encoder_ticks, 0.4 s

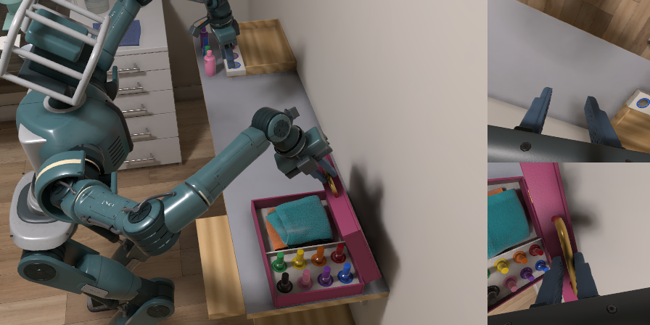R joints 126 50 -104 83 -89 74 -57, 606 -310 1077, 62 1 -78, 78 1 62, 16. L joints 134 43 -108 94 -64 96 -123, 461 219 1045, 14 0 -99, -17 99 -2, 44. Torso joints 249. Base. Camera 302 -1073 1910, 11 70 -70, 99 -16 -1
3480,2612,866,2988,1030,2888,1397,16,3572,2540,814,3119,1320,3135,654,44,249,0,0,2048

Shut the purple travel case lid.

3484,2627,867,3015,1027,2892,1408,16,3572,2540,814,3119,1320,3135,654,44,249,0,0,2048
